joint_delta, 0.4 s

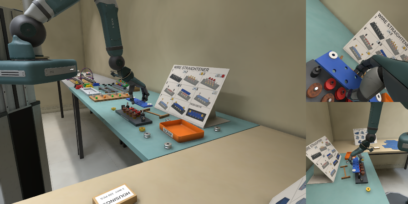R joints -39 42 131 -30 -1, 404 297 88, 2 0 -100, 77 64 2, 44, tips 15 17 124, 24 76 125, 7 76 125. Torso joints 730. Base. Camera 631 -688 331, -14 96 -24, 99 15 0

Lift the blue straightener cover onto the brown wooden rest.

R502570331598502485t502529493i499486497m499486496 B500500500
